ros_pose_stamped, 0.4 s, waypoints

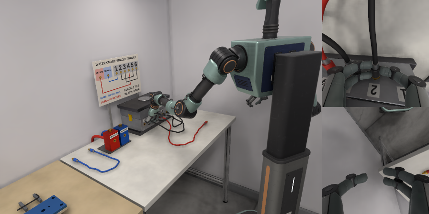R 384 -257 143, 37 -3 -93, 1 100 -3, 30, tips 0 -24 129, 12 23 130, -12 23 131. L 623 436 64, 38 9 -92, -46 88 -11, 11, tips 0 16 130, 12 -12 130, -12 -13 131. Base. Camera -749 845 689, 89 -32 -34, -36 -93 -6
right_pose: {position: {x: 0.3845, y: -0.2569, z: 0.1435}, orientation: {x: -0.001, y: 0.982, z: -0.016, w: 0.187}}
right_gripper: {position: 0.0302}
right_thumb: {thumb_x: 0.0000, thumb_y: -0.0244, thumb_z: 0.1292}
right_index: {index_x: 0.0115, index_y: 0.0229, index_z: 0.1305}
right_middle: {middle_x: -0.0115, middle_y: 0.0229, middle_z: 0.1308}
left_pose: {position: {x: 0.6226, y: 0.4358, z: 0.0641}, orientation: {x: -0.246, y: 0.949, z: -0.006, w: 0.198}}
left_gripper: {position: 0.0112}
left_thumb: {thumb_x: 0.0000, thumb_y: 0.0155, thumb_z: 0.1295}
left_index: {index_x: 0.0115, index_y: -0.0121, index_z: 0.1304}
left_middle: {middle_x: -0.0115, middle_y: -0.0134, middle_z: 0.1309}
base: {forward: 0.0000, left: 0.0000, turn_left: 0.000}

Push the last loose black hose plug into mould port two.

right_pose: {position: {x: 0.3838, y: -0.2574, z: 0.1436}, orientation: {x: 0.000, y: 0.982, z: -0.015, w: 0.188}}
right_gripper: {position: 0.0305}
right_thumb: {thumb_x: 0.0000, thumb_y: -0.0243, thumb_z: 0.1292}
right_index: {index_x: 0.0115, index_y: 0.0230, index_z: 0.1302}
right_middle: {middle_x: -0.0115, middle_y: 0.0233, middle_z: 0.1312}
left_pose: {position: {x: 0.6202, y: 0.4340, z: 0.0646}, orientation: {x: -0.245, y: 0.949, z: -0.006, w: 0.198}}
left_gripper: {position: 0.0196}
left_thumb: {thumb_x: 0.0000, thumb_y: 0.0203, thumb_z: 0.1295}
left_index: {index_x: 0.0115, index_y: -0.0169, index_z: 0.1306}
left_middle: {middle_x: -0.0115, middle_y: -0.0184, middle_z: 0.1306}
base: {forward: -0.0001, left: 0.0000, turn_left: 0.000}
